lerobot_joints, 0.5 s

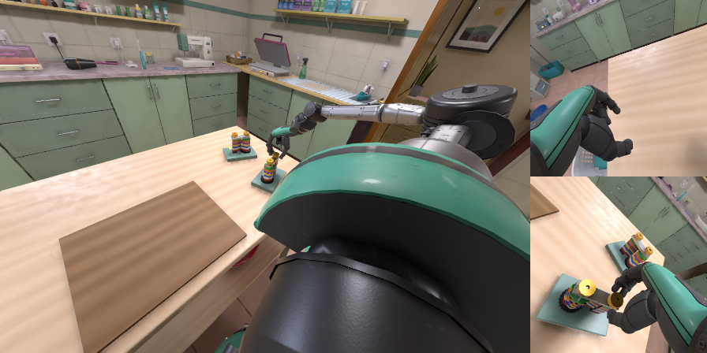R joints 66 120 -81 95 125 -38 -33, 318 -650 920, -1 0 -100, 99 -11 -1, 28, tips 14 26 124, 25 69 125, 6 68 125, -10 43 56, -22 42 51. L joints 83 76 -67 106 81 -60 35, 549 303 1001, 0 -26 -97, -100 0 0, 31, tips 15 -15 124, 15 -79 125, 6 -44 74, -10 -40 66, -21 -39 60. Torso joints 233. Base. Head -61 36. Camera 102 -77 1295, 31 -71 -63, -87 -49 12
{"right_j1.pos": 65.8, "right_j2.pos": 120.0, "right_j3.pos": -80.5, "right_j4.pos": 94.5, "right_j5.pos": 125.0, "right_j6.pos": -37.7, "right_j7.pos": -33.0, "right_grip.pos": 29, "right_thumb_x.pos": 14.5, "right_thumb_y.pos": 25.7, "right_thumb_z.pos": 123.9, "right_index_x.pos": 24.5, "right_index_y.pos": 69.3, "right_index_z.pos": 125.4, "right_middle_x.pos": 6.0, "right_middle_y.pos": 67.6, "right_middle_z.pos": 125.2, "right_ring_x.pos": -9.9, "right_ring_y.pos": 42.9, "right_ring_z.pos": 55.9, "right_little_x.pos": -21.8, "right_little_y.pos": 41.9, "right_little_z.pos": 51.1, "left_j1.pos": 82.9, "left_j2.pos": 76.0, "left_j3.pos": -67.4, "left_j4.pos": 105.6, "left_j5.pos": 81.2, "left_j6.pos": -59.8, "left_j7.pos": 35.4, "left_grip.pos": 32, "left_thumb_x.pos": 14.7, "left_thumb_y.pos": -15.2, "left_thumb_z.pos": 124.1, "left_index_x.pos": 15.3, "left_index_y.pos": -78.5, "left_index_z.pos": 125.0, "left_middle_x.pos": 6.3, "left_middle_y.pos": -43.5, "left_middle_z.pos": 74.3, "left_ring_x.pos": -9.6, "left_ring_y.pos": -40.4, "left_ring_z.pos": 65.5, "left_little_x.pos": -21.2, "left_little_y.pos": -39.3, "left_little_z.pos": 59.5, "t1.pos": 233.2, "forward.pos": 0.0, "left.pos": 0.0, "turn_left.pos": 0.0, "pan.pos": -60.9, "tilt.pos": 35.7}

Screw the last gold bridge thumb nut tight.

{"right_j1.pos": 79.9, "right_j2.pos": 98.2, "right_j3.pos": -82.9, "right_j4.pos": 59.1, "right_j5.pos": 134.6, "right_j6.pos": -85.5, "right_j7.pos": -96.8, "right_grip.pos": 31, "right_thumb_x.pos": 14.6, "right_thumb_y.pos": 24.9, "right_thumb_z.pos": 124.1, "right_index_x.pos": 23.5, "right_index_y.pos": 69.2, "right_index_z.pos": 125.1, "right_middle_x.pos": 6.0, "right_middle_y.pos": 69.4, "right_middle_z.pos": 125.2, "right_ring_x.pos": -9.8, "right_ring_y.pos": 39.1, "right_ring_z.pos": 63.5, "right_little_x.pos": -20.7, "right_little_y.pos": 39.2, "right_little_z.pos": 58.2, "left_j1.pos": 82.9, "left_j2.pos": 75.9, "left_j3.pos": -67.4, "left_j4.pos": 105.6, "left_j5.pos": 81.2, "left_j6.pos": -59.8, "left_j7.pos": 35.4, "left_grip.pos": 33, "left_thumb_x.pos": 14.7, "left_thumb_y.pos": -15.2, "left_thumb_z.pos": 124.0, "left_index_x.pos": 15.3, "left_index_y.pos": -78.6, "left_index_z.pos": 125.0, "left_middle_x.pos": 6.3, "left_middle_y.pos": -43.5, "left_middle_z.pos": 74.4, "left_ring_x.pos": -9.6, "left_ring_y.pos": -40.5, "left_ring_z.pos": 65.6, "left_little_x.pos": -21.2, "left_little_y.pos": -39.5, "left_little_z.pos": 59.3, "t1.pos": 233.2, "forward.pos": 0.1, "left.pos": -0.1, "turn_left.pos": 0.0, "pan.pos": -60.8, "tilt.pos": 35.7}
